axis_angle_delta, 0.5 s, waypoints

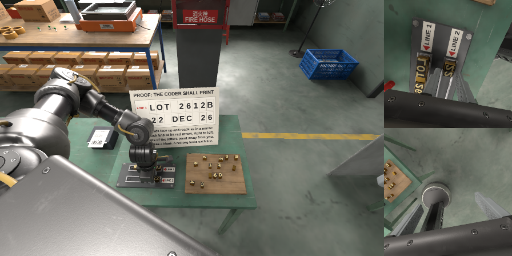R 440 -317 396, 0 0 -100, 0 -100 0, 110. L 316 333 34, 0 0 -100, -90 -45 0, 33. Base. Head 28 50. Camera 118 36 744, 57 30 -77, 47 -88 0

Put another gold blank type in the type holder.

right position: 0.0 0.0 0.0
left position: 1.7 -2.6 2.9; rotation: -0.12 -0.04 0.99 0.2
base: 0.0 0.0 0.0
head: -0.1 0.0
